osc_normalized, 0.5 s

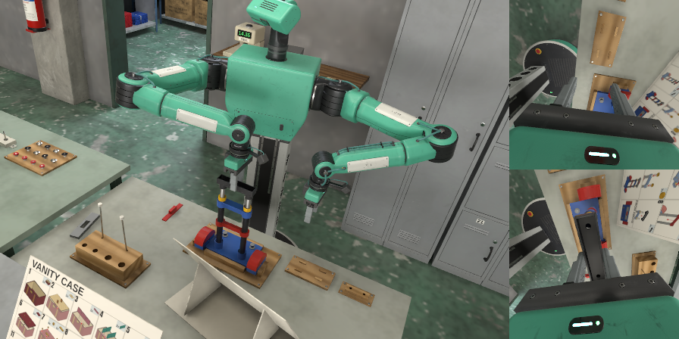R 465 -1 346, 0 0 -100, 98 -21 0, 29. L 387 259 240, 0 -1 -100, 98 -21 0, 60. Base. Camera 1537 269 1141, -82 -16 -55, -26 96 10

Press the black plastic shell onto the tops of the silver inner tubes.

[-0.003, -0.003, -0.143, 0.000, 0.000, 0.000, 0.65, -0.003, -0.002, 0.002, 0.000, 0.000, 0.000, -0.09, 0.000, 0.000, 0.000]
